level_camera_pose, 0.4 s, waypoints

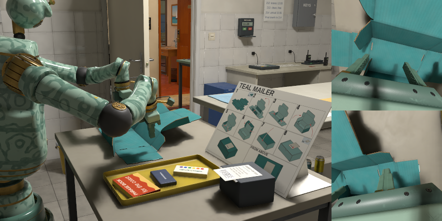R -55 407 1237, 8 94 33, 38 28 -88, 0. L -172 383 1425, 9 99 5, 39 1 -92, 96. Base. Camera 478, 0 25 97, 100 0 0
R486602559508594533538528412000 L457596606509599505539501408096 B500500500

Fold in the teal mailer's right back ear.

R503604569514588545536538415000 L457615605509599505539501408096
